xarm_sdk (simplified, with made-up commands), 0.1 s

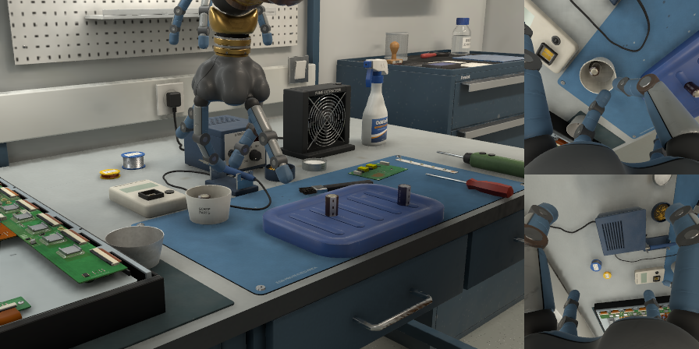R 746 -360 1090, -1 0 -100, 17 99 0, 195, tips 0 -110 179, 109 0 179, 0 109 179, -109 0 179. L 682 29 908, 7 -6 -100, -71 -70 -1, 12, tips 0 15 179, 141 0 162, 0 -16 179, -146 0 157. Camera 544 1024 1168, 8 -96 -27, -100 -8 -1
right.set_servo_cartesian([746.1, -360.2, 1090.0, -179.9, -0.3, 170.2])
right.set_gripper_position(850)
right.move_thumb(0.0, -109.6, 178.9)
right.move_index(109.4, 0.0, 179.0)
right.move_middle(0.0, 109.4, 179.0)
right.move_ring(-109.4, 0.0, 179.0)
left.set_servo_cartesian([681.8, 28.8, 908.0, -179.6, -5.3, -45.4])
left.set_gripper_position(50)
left.move_thumb(0.0, 15.4, 178.6)
left.move_index(141.1, 0.0, 161.8)
left.move_middle(-0.3, -15.7, 179.0)
left.move_ring(-146.1, 0.0, 157.4)

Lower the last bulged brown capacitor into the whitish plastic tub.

right.set_servo_cartesian([745.8, -359.8, 1090.5, -179.8, -0.2, 170.2])
left.set_servo_cartesian([635.7, 36.7, 909.4, -179.8, -5.0, -45.4])
left.set_gripper_position(52)
left.move_thumb(0.0, 16.1, 179.2)
left.move_index(143.6, 0.0, 159.3)
left.move_middle(-0.4, -15.7, 178.5)
left.move_ring(-145.6, 0.0, 157.0)
